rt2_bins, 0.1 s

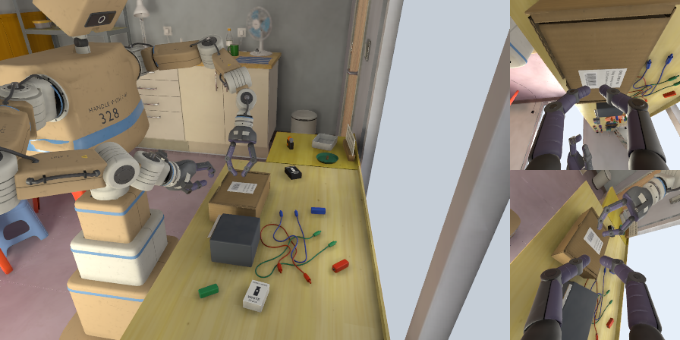R 411 -149 173, 31 80 -51, 63 23 74, 14, tips 0 -16 146, 0 15 147. L 470 15 110, -1 -50 -87, 100 -8 4, 13, tips 0 15 147, 0 -15 147. Base. Camera 671 -916 633, -14 87 -48, 99 16 0

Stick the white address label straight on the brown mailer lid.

0 128 128 128 128 128 128 213 128 124 128 128 132 128 128 128 128 128 128 128 215 128 132 128 128 123 128 128 128 128
